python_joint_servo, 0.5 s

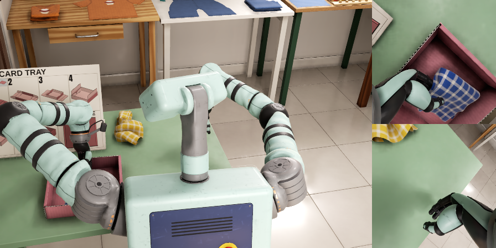R joints 98 40 -61 59 134 -130 86, 602 -141 64, -71 -2 -70, 70 1 -71, 18, tips 13 24 105, 18 55 105, 3 54 106. L joints 121 74 -120 100 157 -100 65, 423 280 44, -91 0 -42, -42 -1 91, 18, tips 13 -25 104, 17 -55 105, 3 -56 105. Torso joints 126. Base. Camera -636 157 972, 81 -14 -57, -16 -99 3
right.servo_j([1.702, 0.695, -1.067, 1.027, 2.347, -2.273, 1.498])
right.gripper.move(0.018)
right.move_thumb(0.013, 0.024, 0.105)
right.move_index(0.018, 0.055, 0.105)
right.move_middle(0.003, 0.054, 0.106)
left.servo_j([2.114, 1.288, -2.091, 1.745, 2.736, -1.745, 1.141])
left.gripper.move(0.018)
left.move_thumb(0.013, -0.025, 0.104)
left.move_index(0.017, -0.055, 0.105)
left.move_middle(0.003, -0.056, 0.105)
torso.move(0.126)
base.move(0.000, 0.000, 0.000)

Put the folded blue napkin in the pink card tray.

right.gripper.move(0.017)
right.move_thumb(0.012, 0.024, 0.104)
right.move_index(0.017, 0.055, 0.105)
left.servo_j([2.142, 1.301, -2.077, 1.740, 2.724, -1.748, 1.147])
left.gripper.move(0.029)
left.move_thumb(0.013, -0.018, 0.105)
left.move_index(0.017, -0.061, 0.105)
left.move_middle(0.003, -0.060, 0.105)
